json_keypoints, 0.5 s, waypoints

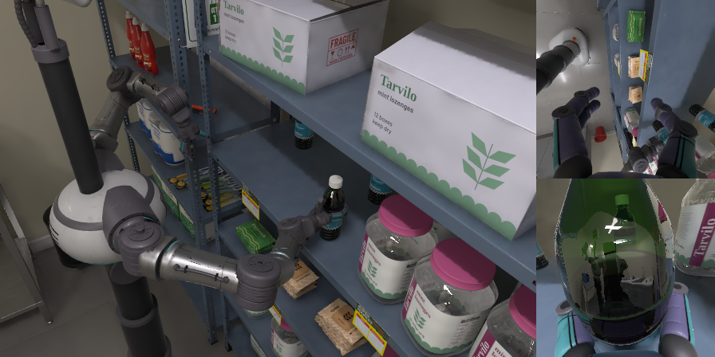R 517 -215 95, 98 17 -7, 17 -99 0, 34, tips 0 -27 95, 8 18 96, -8 19 96. L 279 98 168, 30 -10 -95, 95 -8 30, 53, tips 0 32 96, 8 -32 97, -8 -32 97. Camera -101 -824 837, 43 66 -61, 84 -54 1
{"right": {"points": [399.0, -235.9, 103.1, 512.3, -188.8, 94.9, 521.6, -242.1, 95.2], "thumb": [0.0, -26.6, 95.5], "index": [7.6, 18.4, 96.1], "middle": [-7.6, 19.0, 96.2]}, "left": {"points": [243.7, 110.0, 281.7, 313.8, 95.5, 178.8, 244.8, 101.3, 156.7], "thumb": [0.0, 32.4, 96.1], "index": [7.6, -31.6, 96.8], "middle": [-7.6, -31.5, 96.7]}}

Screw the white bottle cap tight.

{"right": {"points": [398.6, -235.4, 100.1, 513.2, -195.6, 91.6, 519.9, -234.2, 91.8], "thumb": [0.0, -0.8, 88.5], "index": [7.6, -7.4, 85.0], "middle": [-7.6, -9.0, 82.7]}, "left": {"points": [243.4, 110.1, 281.6, 313.8, 95.6, 178.8, 244.4, 101.4, 156.5], "thumb": [0.0, 32.6, 96.1], "index": [7.6, -32.1, 96.7], "middle": [-7.6, -31.8, 96.7]}}
